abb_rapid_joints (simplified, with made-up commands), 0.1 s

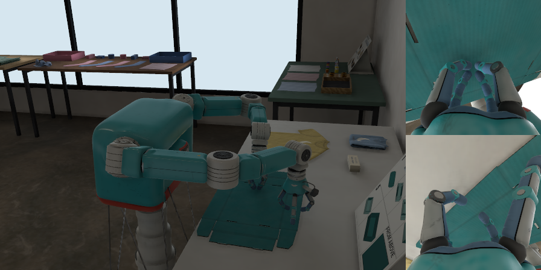R joints 91 21 -76 57 -90 86 54, 566 -57 36, 1 -1 -100, -100 0 -1, 33, tips 0 -23 112, 95 0 110, 0 23 111, -95 0 110. L joints 75 52 -70 115 -92 68 32, 408 98 30, 0 -34 -94, 71 -66 24, 13, tips 0 13 123, 13 0 123, 0 -13 123, -13 0 123. Torso joints 346. Base. Camera 638 -1295 781, -28 89 -35, 96 28 -4
T_ROB_R: MoveAbsJ [91.0,21.3,-76.4,57.0,-90.2,86.3,53.7], v10, fine, tool0;
T_ROB_R: g_MoveTo 32.7;
T_ROB_R: Set_thumb [0.0,-23.0,111.6];
T_ROB_R: Set_index [95.2,0.0,109.6];
T_ROB_R: Set_middle [0.0,23.1,111.5];
T_ROB_R: Set_ring [-95.2,0.0,109.6];
T_ROB_L: MoveAbsJ [75.0,52.1,-69.9,115.0,-91.9,68.4,32.0], v10, fine, tool0;
T_ROB_L: g_MoveTo 12.8;
T_ROB_L: Set_thumb [0.0,13.0,122.9];
T_ROB_L: Set_index [13.0,0.0,123.1];
T_ROB_L: Set_middle [0.0,-13.2,123.0];
T_ROB_L: Set_ring [-13.5,0.0,123.4];
Set_torso [346.3];
Set_base [0.0,0.0,0.0];

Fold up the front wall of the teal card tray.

T_ROB_R: g_MoveTo 32.6;
T_ROB_R: Set_thumb [0.0,-22.3,110.8];
T_ROB_R: Set_index [96.7,0.0,108.6];
T_ROB_R: Set_middle [0.0,22.6,111.3];
T_ROB_R: Set_ring [-96.7,0.0,108.6];
T_ROB_L: MoveAbsJ [74.3,51.8,-70.4,114.8,-92.8,67.8,31.9], v40, fine, tool0;
T_ROB_L: g_MoveTo 13.0;
T_ROB_L: Set_thumb [0.0,13.1,122.9];
T_ROB_L: Set_index [13.2,0.0,123.6];
T_ROB_L: Set_middle [0.0,-13.6,123.2];
T_ROB_L: Set_ring [-13.2,0.0,123.6];
Set_base [-0.2,0.0,0.0];
